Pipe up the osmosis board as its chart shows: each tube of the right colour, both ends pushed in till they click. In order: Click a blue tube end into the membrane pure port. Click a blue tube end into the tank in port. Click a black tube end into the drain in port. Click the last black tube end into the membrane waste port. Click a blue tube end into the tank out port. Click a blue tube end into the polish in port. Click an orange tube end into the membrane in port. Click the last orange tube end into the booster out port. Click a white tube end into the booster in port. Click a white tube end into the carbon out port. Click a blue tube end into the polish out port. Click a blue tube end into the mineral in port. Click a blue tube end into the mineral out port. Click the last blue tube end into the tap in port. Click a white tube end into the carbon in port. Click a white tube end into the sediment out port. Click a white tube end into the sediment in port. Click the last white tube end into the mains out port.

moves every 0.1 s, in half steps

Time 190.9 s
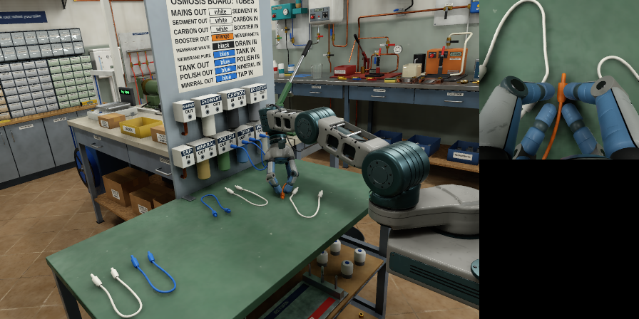C520 R527631524501585448427536558019t500479657i521500657m500518656r482500656e550569495

R501508504t500505500i495500500m500498501r502500501
R501508504t500505500i495500500m500498502r501500502
Rt500505500i496500500m500498502r501500502
Rt500505500i495500500m500498501r502500501
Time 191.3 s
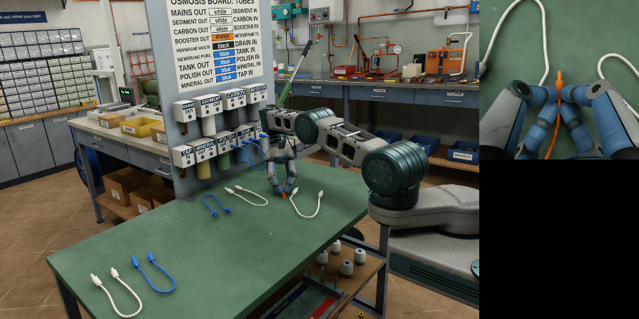C520 R527631524501585447427536558009t500485658i516500657m500514657r486500657e550570496

Rt500505500i495500500m500496501r503500501
Rt500505500i495500500m500501500r504500500
Rt500506500i495500500r499500500
R503504503t500506500i494500500
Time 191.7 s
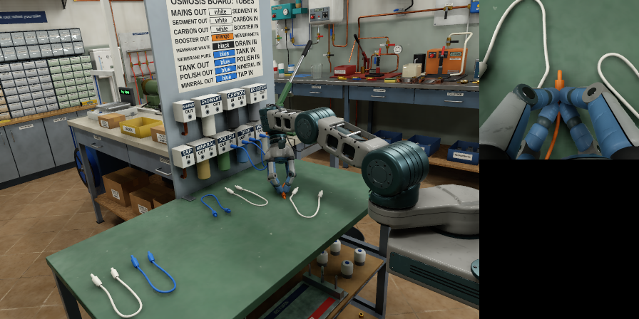C520 R527631524501585448427536558004t500490659i512500658m500513657r487500657e550570496

R504496506t500502499i496500499
R509486510t500506496i492500496m500494498r507500498
R510476512t500508495i489500494m500489496r511500496
R512468515t500509496i489500494m500489496r512500496
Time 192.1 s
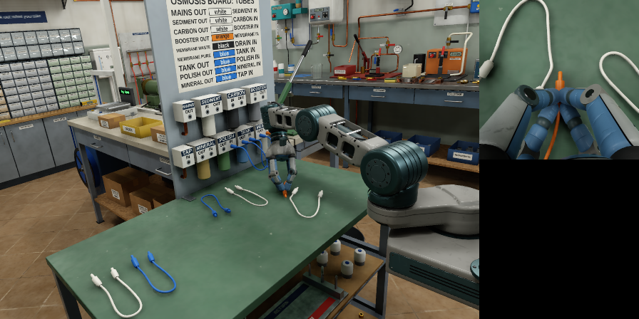C520 R529628526501585447427537558004t500491658i511500659m500514658r487500658e551567497

R512468515
R512472513t500507497i492500496m500493497r508500497
R509478510
Ri491500495m500492496r508500496
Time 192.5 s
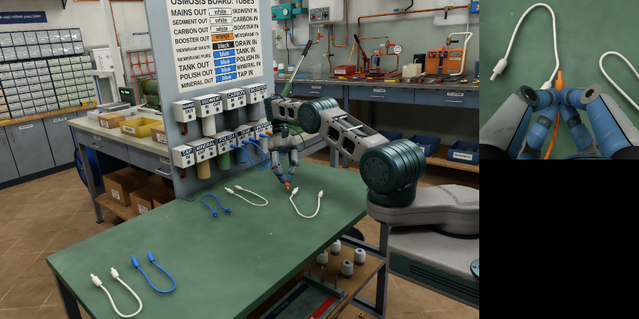C520 R531623529501585447427537558003t500491659i511500659m500513658r487500658e553562499

Rt500508496i490500495m500491495r510500495
Rt500509495i488500493m500489494r511500494
Rt500510495i487500493m500488494r512500494
Rt500511494i486500492m500487493r513500493
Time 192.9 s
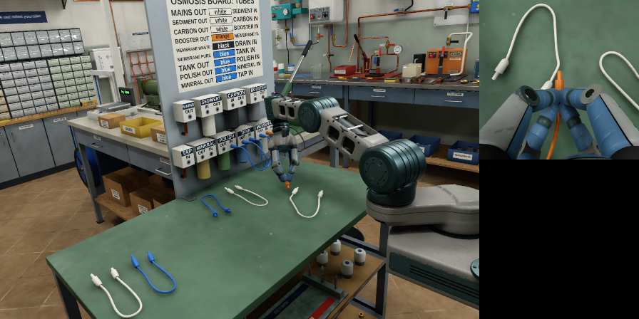C520 R531622529501585447427537558002t500491659i511500658m500513658r488500658e554562499

Rt500510495i487500493m500488494r512500494
R503492499t500507497i491500496m500493497r508500497
R511472498504502499500
R521452495515502499500t500507496i491500495m500492496r508500496
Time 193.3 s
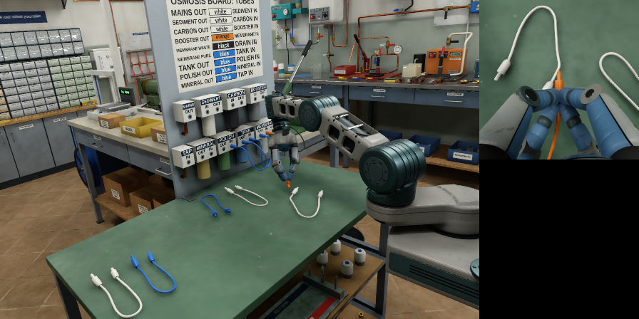C520 R532620529501586448428536559003t500491659i511500659m500513658r487500658e554560498

R531442490534494495500t500509496i488500494m500490495r511500495
R536438488548486490500t500510495i487500493m500488494r512500494
R538438490558480487500t500511494i486500492m500487493r513500493
R539440493560478486500i484500491m500486492r515500492
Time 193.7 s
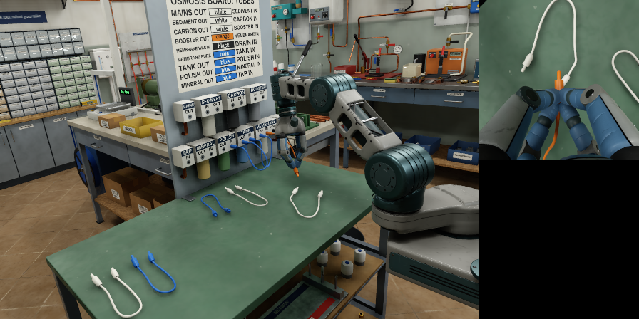C520 R539608528508597477424521562002t500492659i511500659m500512658r488500658e559542479

R538440495562478486500t500512493i483500490m500484491r516500491
R541436498564478487500i483500491m500485492
R547430504565480490500
R548432509559494496500
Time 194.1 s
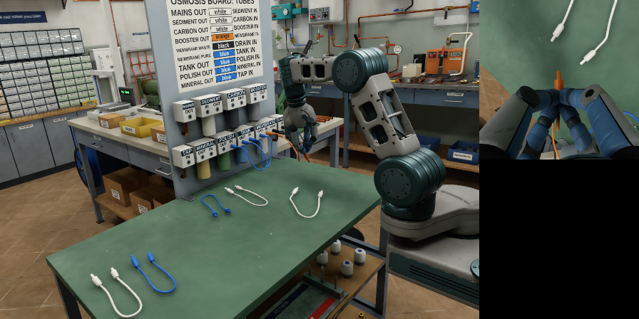C520 R548594529515596524416500554001t500492658i510500658m500512658r488500658e569526453

R538442512544520514500
R528454516530540530500
R523462519518550538500
R519468518512552543500m500485492
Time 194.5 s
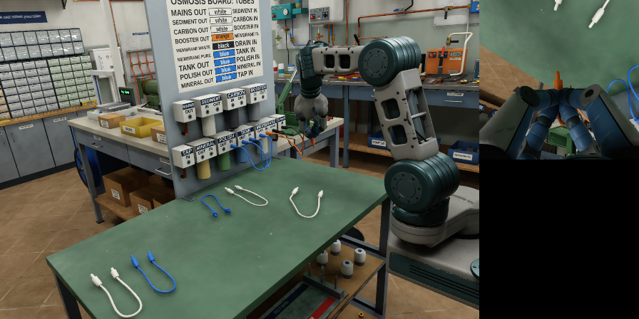C520 R555584533508590544434472570001t500492658i510500659m500512658r488500658e579522441

R514472516508552543500
R514474516506552543500
R511476517503554544500
R511478517501554543500
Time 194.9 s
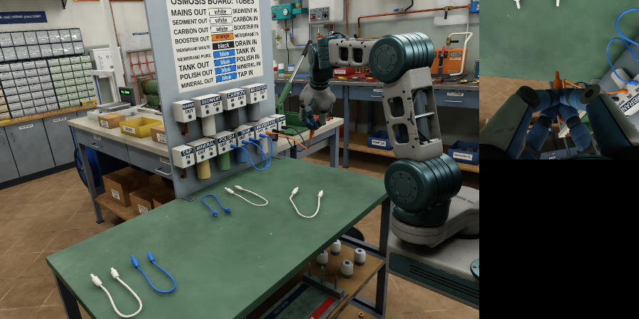C520 R557578536498588547477454586001t500492658i510500659m500512658r488500658e583521439

R509478516499552544500
R507480517497552544500
R506482519494552545500
R505482521494552545500
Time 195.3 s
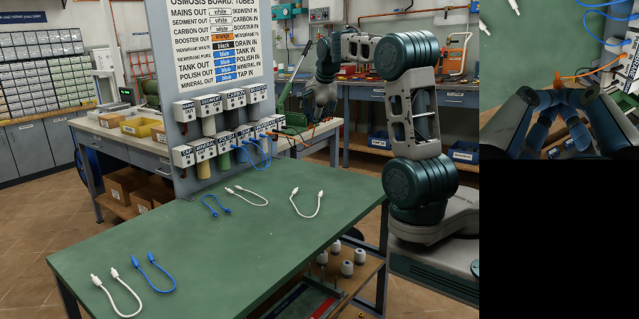C520 R558574540488587548525456586001t500492658i510500659m500512658r488500658e585520439

R505482521493552544500
R503484520491550543500e510504519
R501484522488550545500
R501484522486550544500
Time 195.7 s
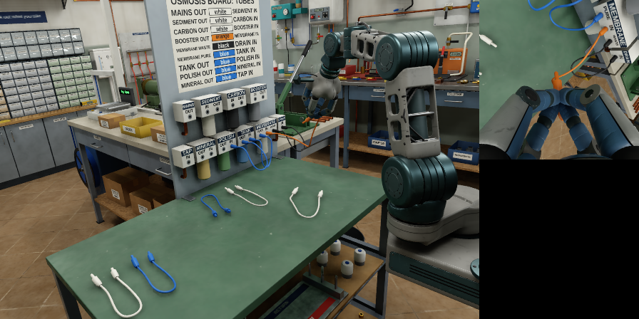C520 R558570544479585548566476571001t500492658i510500659m500512658r488500658e587521443

R499484525484550543500
R497488526482550544500
R495486526479548546500
R492486529477548545500
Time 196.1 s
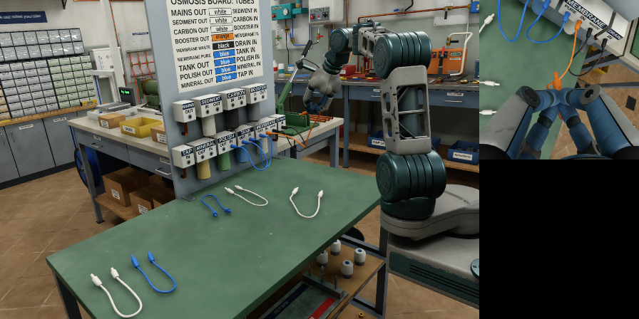C520 R557567549469583547590509543001t500492658i510500659m500512658r488500658e587521450

R490486533474546544500
R481484540475540540500
R466480554483528530500
R447478566491516520500
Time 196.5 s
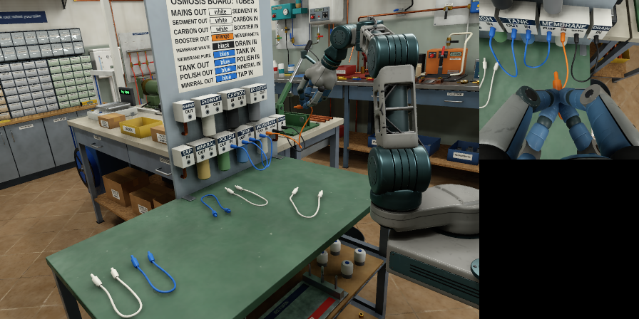C520 R553563558460581544592538512001t500492658i510500659m500511657r488500658e587522464

R430480575496506511500
R425484579e481526599
R428486576e480530597
R436486566e481526587
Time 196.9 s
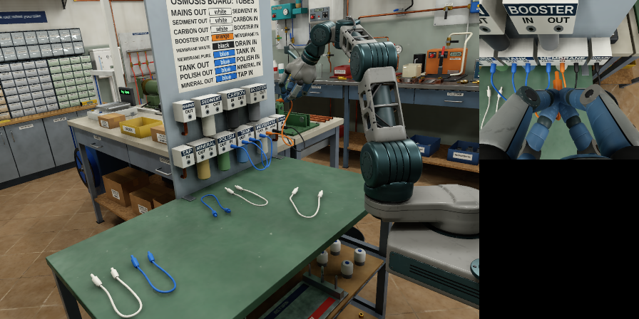C520 R538560573458580543590542509001t500492658i510500659m500511657r488500658e584527484

R449486552
R464490536
R481494517
hold
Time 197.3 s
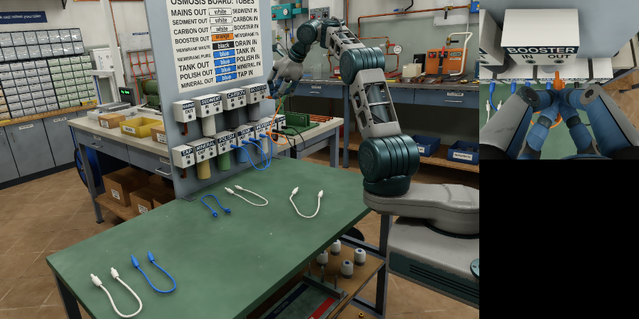C520 R530558581458580543590542509001t500492658i510500659m500511657r488500658e582530495

R500498500
hold
hold
hold
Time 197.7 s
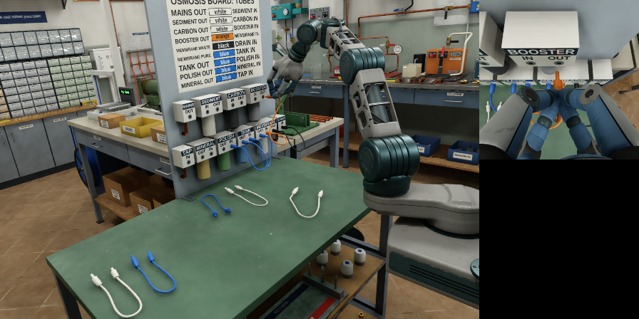C520 R530558581458580543590543509001t500492658i510500659m500511657r488500658e582530495

hold
hold
R496500505503504503500
R495498509504506506500
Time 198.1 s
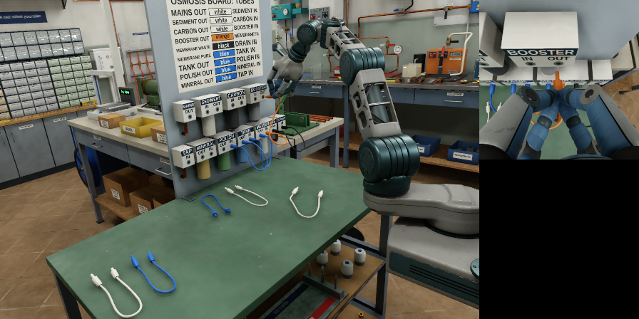C520 R530558582457579544590544509001t500492658i510500659m500511657r488500658e581530494

R493500508507506505500
R495502509505504504500
R494504504503502503500
R496506505
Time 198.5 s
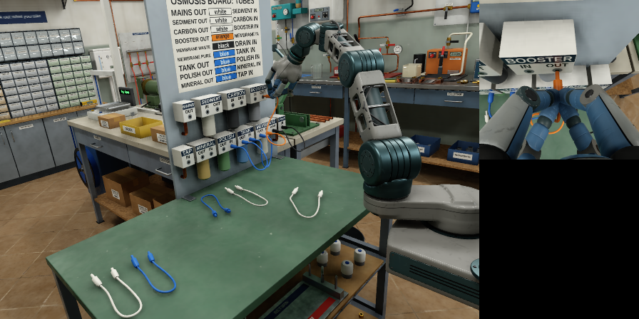C520 R528558583456576548588546507001t500492658i510500659m500511657r488500658e580531492

R496510505
R496508505
R496504505
R496500505t500510495i486500492m500488494r513500493
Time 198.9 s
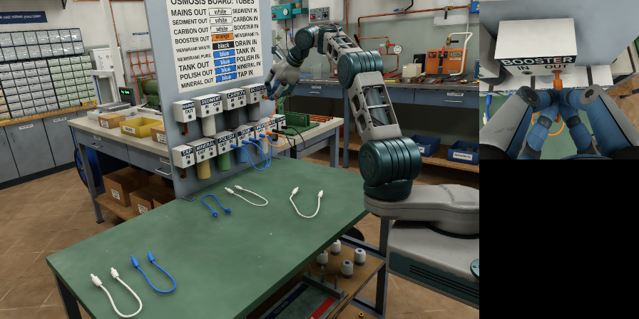C520 R528560584456576548588546507001t500492658i510500659m500511658r488500658e579532492

Rt500508496i489500495m500492496r510500495
hold
Rr510500495
Ri489500494
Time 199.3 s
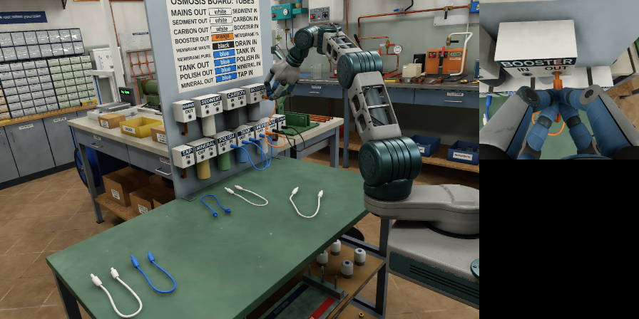C520 R527560585456576548588546507001t500492659i511500659m500512658r487500658e579532493

hold
R497498503
R494498506
R493498508m500491496
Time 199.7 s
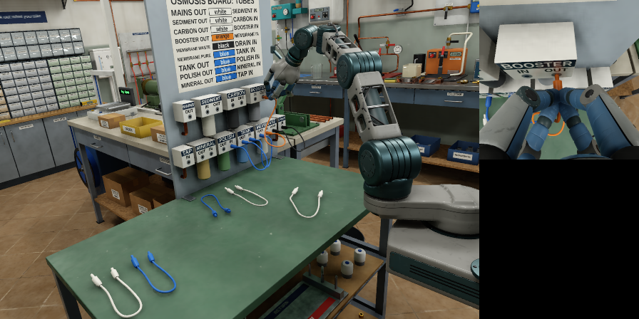C520 R527559585456576548588546507001t500492659i511500659m500512658r487500658e579532494

R491500507i488500493m500490495r511500494
R492500505t500504497i493500496m500494497r507500496
Rt500495498i502500497m500502498r499500498
Rt500487501i508500499m500507500r494500499
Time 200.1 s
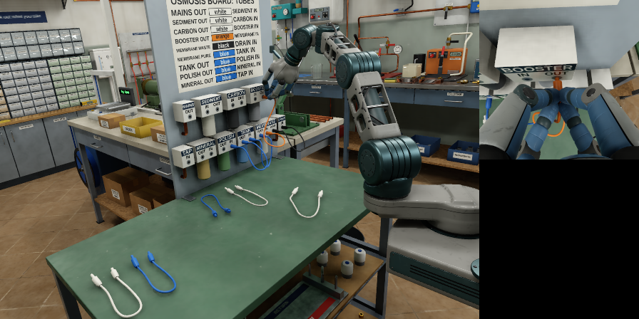C520 R526559586456576548588546507005t500489658i513500658m500513657r486500658e579533495

R497502503t500490499i508500499m500507500r493500499
Rt500494500m500507501
Rm500503500
Rr499500500
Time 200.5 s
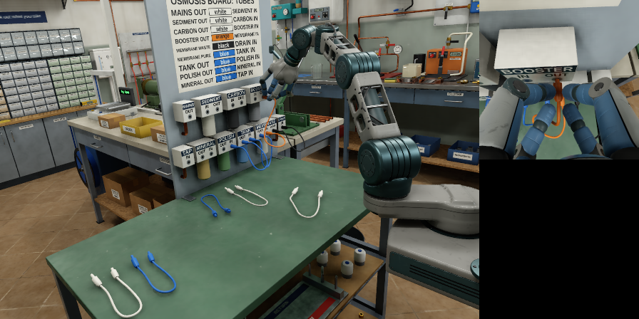C520 R526559586456576548588546507020t500481658i519500657m500520658r480500657e579533495

R500502500502500501500
R501506498505498504500r501500500
R501510496508496507500e502510475
R503512497511494510500
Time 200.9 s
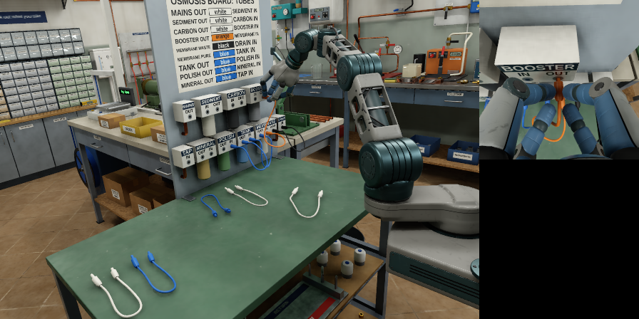C520 R526561586452572550586549511020t500481658i520500657m500520657r481500657e579533492

R503510497511494510500
R503508497
hold
hold
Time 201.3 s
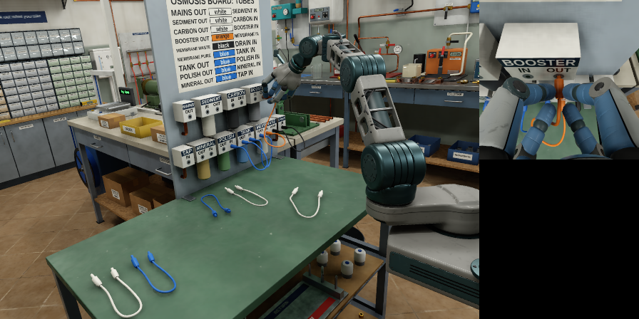C520 R526562586449568552584552515020t500481658i520500657m500520657r481500657e580534489

Rt500505500i495500500m500495500r504500500
hold
Rt500505500m500495500r504500500
Rt500500499i501500500m500495500r504500501
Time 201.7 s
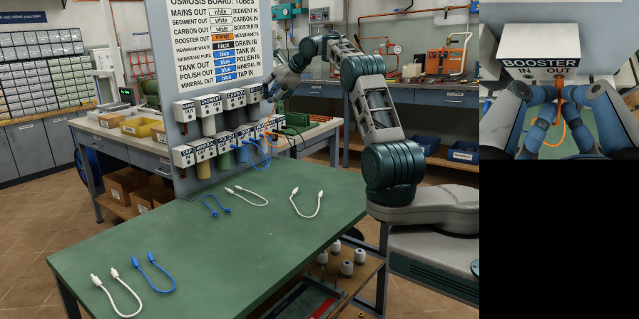C520 R526562586449568552584552515012t500484658i517500658m500515657r485500657e580534488

Rt500500499i501500499m500495500r504500500
Rm500495500r505500500
Rm500495500r505500500
Rm500494500r505500500
Rm500493499r507500499
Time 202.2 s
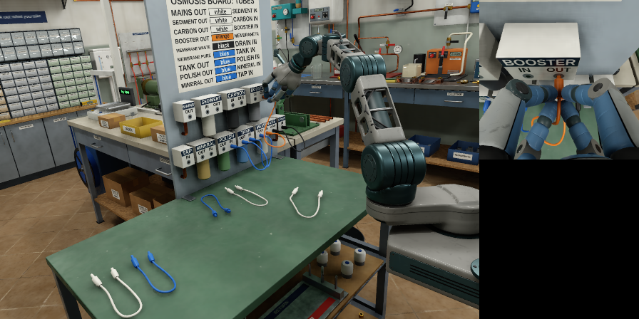C520 R526562585449568552584552515009t500484657i518500657m500512659r488500659e580534488

Ri501500500m500494498r508500498
Rm500497498r507500498
Rt500503499i496500498m500490495r509500495
Rt500507497i490500496m500485492r514500492
Ri490500496m500484492r514500492
